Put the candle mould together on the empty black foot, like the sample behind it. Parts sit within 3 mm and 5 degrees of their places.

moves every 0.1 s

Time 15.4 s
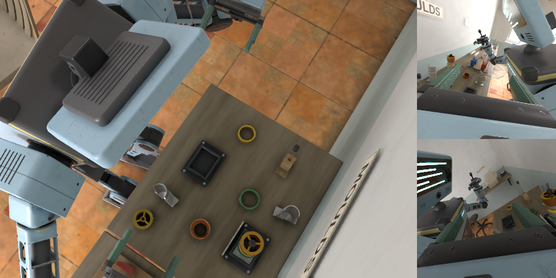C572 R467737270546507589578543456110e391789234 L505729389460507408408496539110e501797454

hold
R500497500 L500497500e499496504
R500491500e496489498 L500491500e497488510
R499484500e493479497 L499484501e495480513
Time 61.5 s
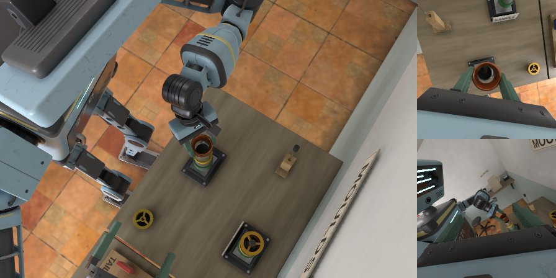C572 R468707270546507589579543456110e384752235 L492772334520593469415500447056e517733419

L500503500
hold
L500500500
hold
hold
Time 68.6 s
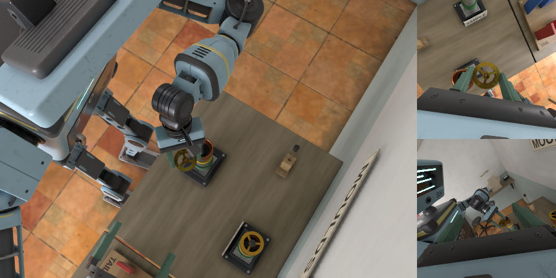C572 R468707270546507589579543456110e384752235 L483766326510593465404499471057e516730408

L533490532500486500500
L525500523500489500500
L513510513501494500500
L505511505
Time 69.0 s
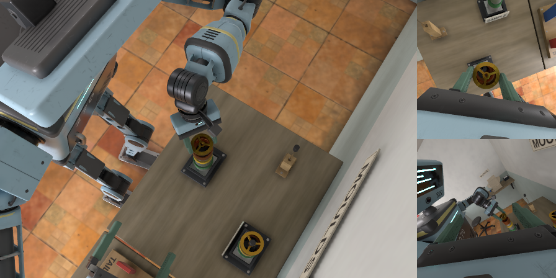C572 R468707270546507589579543456110e384752235 L492767334514593467409499458057e518729421

L501507501
L500503500
hold
hold
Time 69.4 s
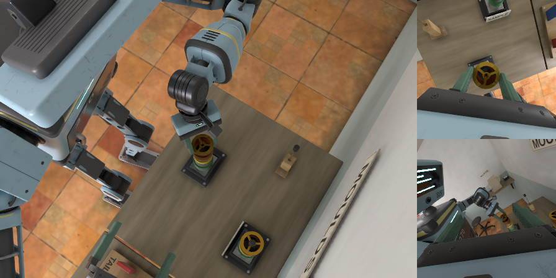C572 R468707270546507589579543456110e384752235 L492769335514593467409499458057e517730421

L499504500499499499500
L499508500498499498500
L499510501
L499509501
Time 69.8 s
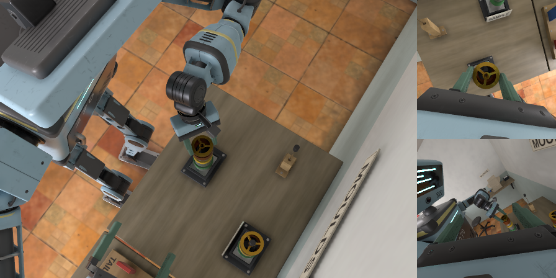C572 R468707270546507589579543456110e384752235 L492772335516593466409500458057e517732422

L500508500
L500506499
L500504500
hold
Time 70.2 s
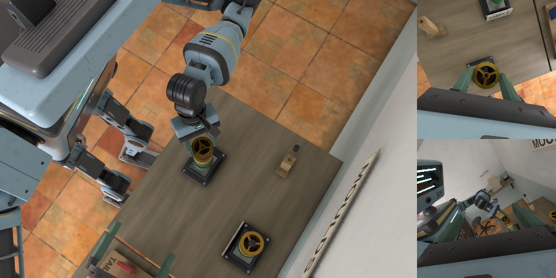C572 R467707270546507589579543456110e384752235 L492774334516592465409500458057e517734422

hold
L500502500501500500517
hold
hold
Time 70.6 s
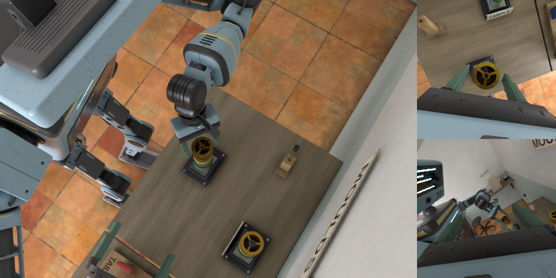C572 R468707270546507589579543456110e384752235 L492775334516593466409500458074e517734422

hold
L500494500
L501485500
L509477500500498500488
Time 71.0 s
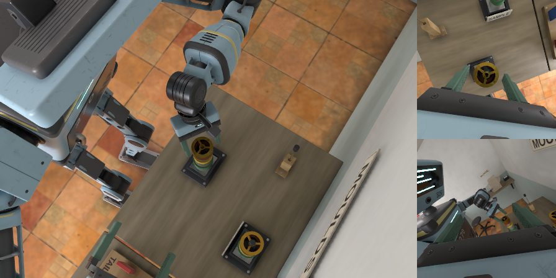C572 R468707270546507589579543456110e384752235 L493770335516593466410500457074e517732422

L522474500500495500500
L537479499500492500483
L547490499500490500500
L552497499500488500500e501492508
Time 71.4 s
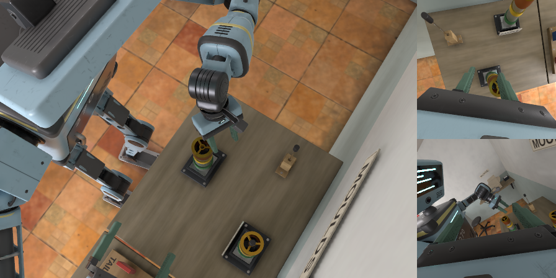C572 R468707270546507589579543456110e384752235 L509763334520593469416500446051e518727424

L554499500501488500500
L554498500501488500496
L553499499500488500500
L552499499500488500500
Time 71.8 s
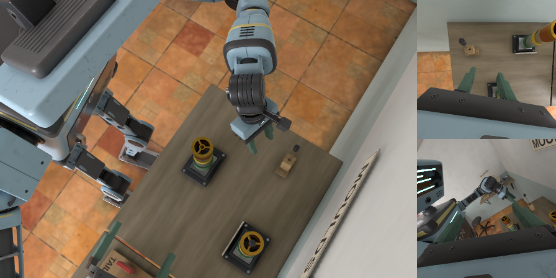C572 R468707270546507589579543456110e384752235 L533762334524593473427500432047e518725425

L552499499500488500500
L546498499500489499500
L536498500500492499500
L524499500500495499500
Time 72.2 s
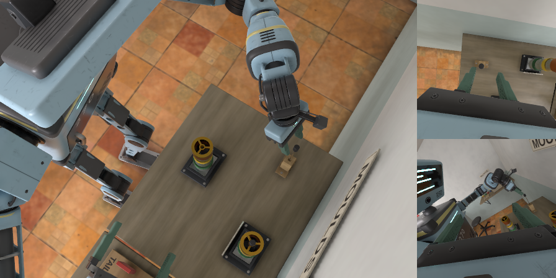C572 R468707270546507589579543456110e384752235 L551762334528593477437500422047e518723421

L513500500500497499500
L506500500500498500500
hold
hold
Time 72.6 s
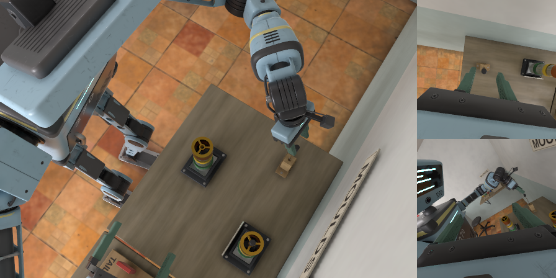C572 R468707270546507589579543456110e384752235 L553761334528593478439500421047e518723420

hold
hold
L500507501500500500497
L501514501500500500493
L501520501
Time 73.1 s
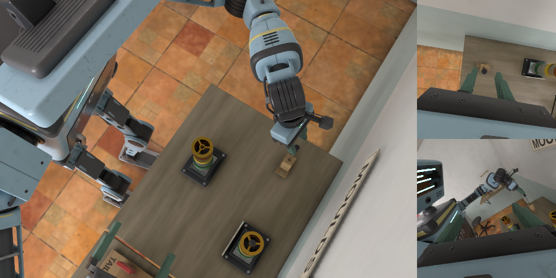C572 R467707270546507589579543456110e384752235 L553765334528593478439500421040e518725420

L501520501
L500518501
L500512501500501499461
hold
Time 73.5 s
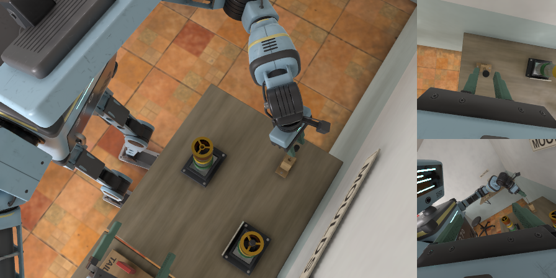C572 R468707270546507589579543456110e384752235 L554772334529593478439500421026e518728421

L500501500
hold
hold
L500499500
hold
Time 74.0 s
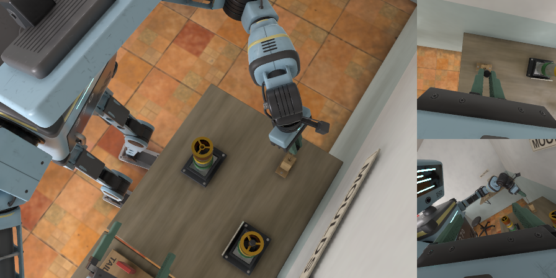C572 R468707270546507589579543456110e384752235 L554772334529593478439500421014e518728421

hold
hold
L500491500
L500480500
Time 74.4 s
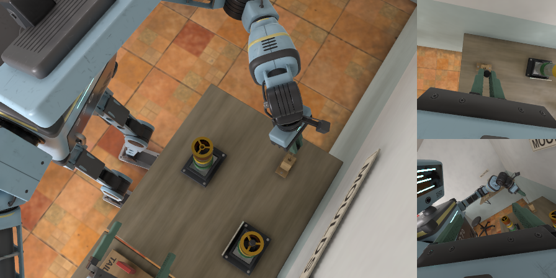C572 R468707270546507589579543456110e384752235 L554769334529593478439500421014e518728421

L501468500
L500462500
L498458500
L494458500501501501500
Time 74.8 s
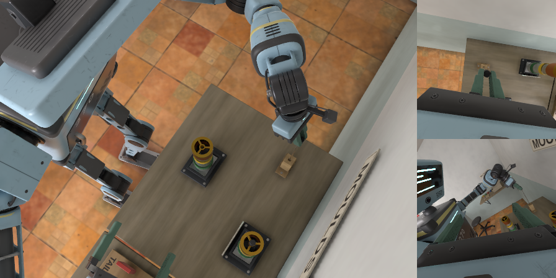C572 R468707270546507589579543456110e384752235 L553753334529593478438500421014e519720420

L483460499501503501500
L471465500500505500500
L462467500500506500500
L458470501501506500500
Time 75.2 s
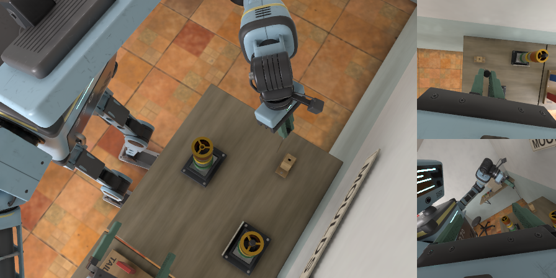C572 R467707270545507589579543456110e384752235 L540737334527593476433501426014e519713420

L457473501501507500500
L456475501501507501500e499484499
L454478501501507501500
L452481500500508501500e498481497
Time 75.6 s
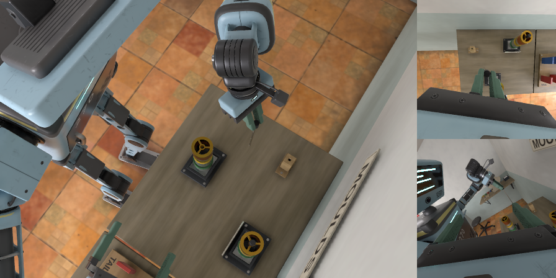C572 R468707270546507589579543456110e384752235 L520727335524594475425501434014e519706420

L450487500500508501500e498479499
L450490500501508500500e497481493
L451493501501508500500
L454495501501508501500
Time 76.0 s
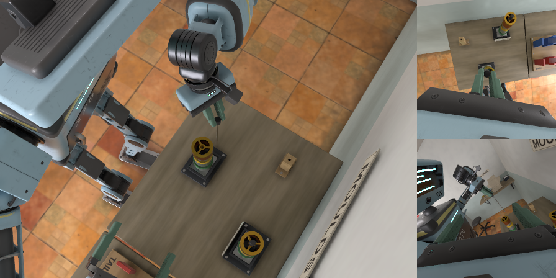C572 R467707270545507589579543456110e384752235 L498723336521594473418502443014e518699417

L468505500500506501500
L483513500
L494512500
L499507500
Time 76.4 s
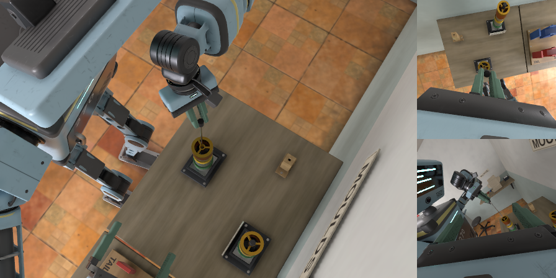C572 R468707270546507589579543456110e384752235 L491727336520594472416501446014e517700415

hold
L500501500
hold
hold
L500505500
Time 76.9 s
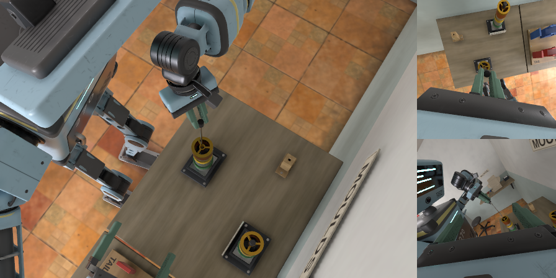C572 R468707270546507589579543456110e384752235 L491728336520594472416501446014e518700415

L499510500499500499500
L499512500
L500512500
L500518500
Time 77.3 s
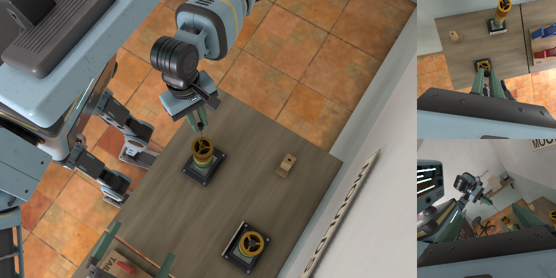C572 R467707270546507589579543456110e384752235 L491733335520593471416502446014e518703415

L500524501
L500529501
L500531500
L500533500
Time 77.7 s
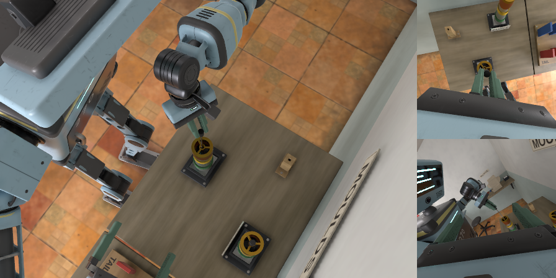C572 R468707270546507589579543456110e384752235 L491746336520593471416502446014e519710416

L500532500
L499532500
L500532500
L500532500
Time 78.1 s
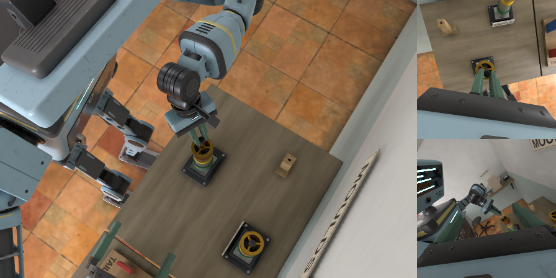C572 R467707270546507589579543456110e384752235 L491760336520594471416502446014e519719417

L500529501e499513503
L499521501
L499514500
L500510500
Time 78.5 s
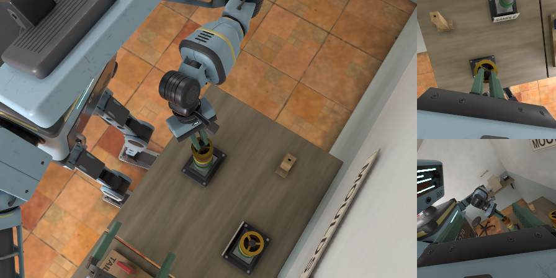C572 R468707270546507589579543456110e384752235 L491769336521593471416502446014e518724418

L500508500
L500505500
hold
hold
L500501500500500500513
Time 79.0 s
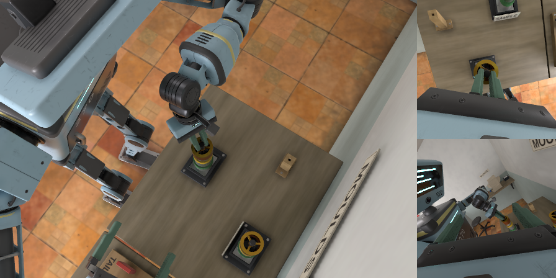C572 R467707270546507589579543456110e384752235 L491770336520593471416502446014e518725419

hold
hold
hold
hold
hold
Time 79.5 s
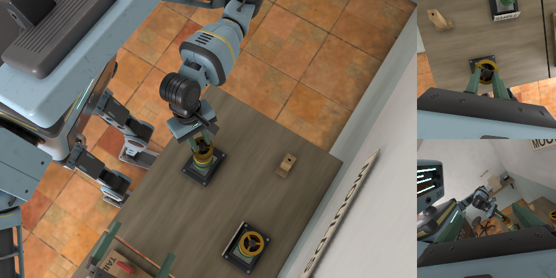C572 R467707270546507589579543456110e384752235 L491771336520593471416502446027e518725419

L500489500
L502478501500500500522
L509471507
L519470514501500500522
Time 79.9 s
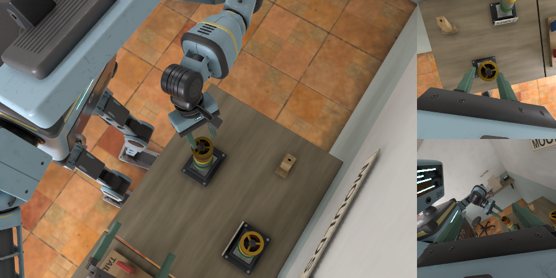C572 R467707270546507589579543456110e384752235 L494761338521593471416502446055e519721420

L530477523
L538485529500500500503
L540491531
L537492529
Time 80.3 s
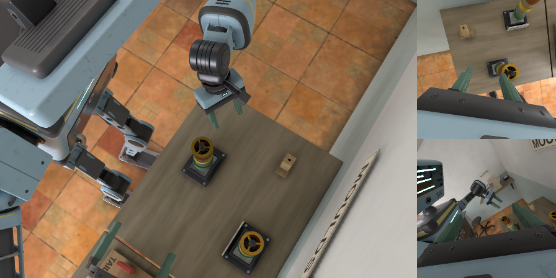C572 R468707270546507589579543456110e384752235 L510755350520594471416502446060e518717437

L528494522
L519496514500500500500
L510498507
hold
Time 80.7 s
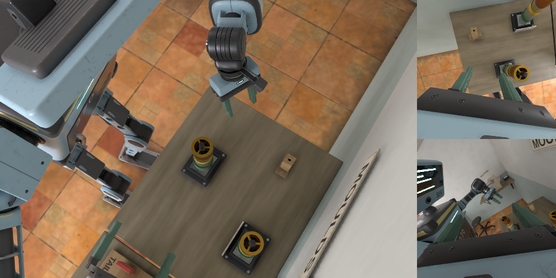C572 R468707270546507589579543456110e384752235 L517753355520594471416502447060e516717446

hold
hold
hold
hold
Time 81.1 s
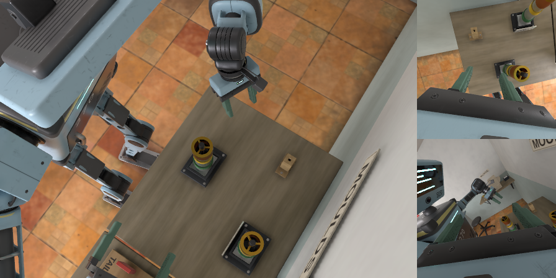C572 R468707270546507589579543456110e384752235 L517753355520594471416502446060e516717446

hold
hold
hold
hold
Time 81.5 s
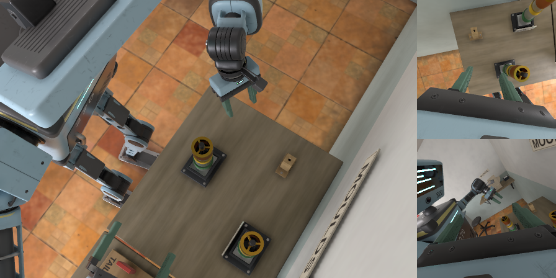C572 R468707270546507589579543456110e384752235 L517753355520594471416502446060e516717446

done
